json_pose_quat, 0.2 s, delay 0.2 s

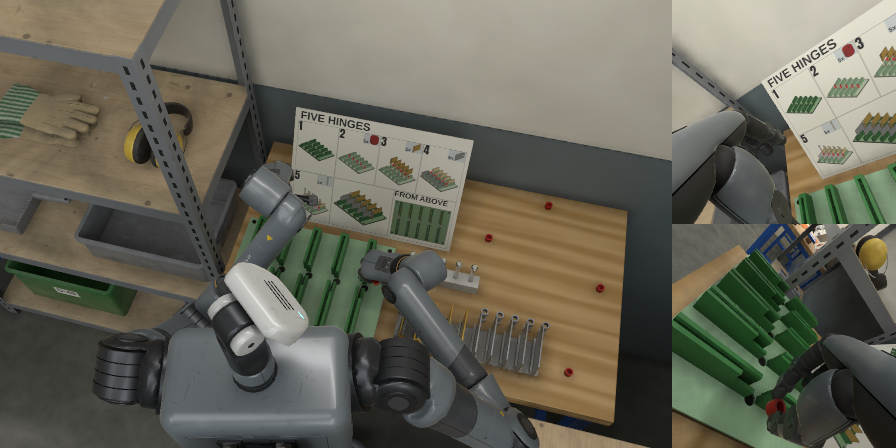R 409 -206 87, 24 -6 -97, 42 91 5, 3, tips 16 33 124, 25 61 125, 6 45 65, -13 42 58. L 507 -7 284, 0 0 -100, -100 0 0, 96, tips 17 13 122, 29 -106 123, 6 -107 125, -18 -107 121. Base. Camera -288 -153 1537, 50 2 -86, 0 -100 -3
{"right": {"position": [0.409, -0.206, 0.087], "rotation": [0.122, 0.218, 0.968, -0.004], "gripper": 0.003, "thumb": [0.016, 0.033, 0.124], "index": [0.025, 0.061, 0.125], "middle": [0.006, 0.045, 0.065], "ring": [-0.013, 0.042, 0.058]}, "left": {"position": [0.507, -0.007, 0.284], "rotation": [0.000, -0.707, 0.707, 0.000], "gripper": 0.096, "thumb": [0.017, 0.013, 0.122], "index": [0.029, -0.106, 0.123], "middle": [0.006, -0.107, 0.125], "ring": [-0.018, -0.107, 0.121]}, "base": [0.000, 0.000, 0.000]}

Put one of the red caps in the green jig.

{"right": {"position": [0.411, -0.201, 0.061], "rotation": [0.125, 0.217, 0.968, -0.010], "gripper": 0.000, "thumb": [0.018, 0.040, 0.122], "index": [0.024, 0.055, 0.123]}}
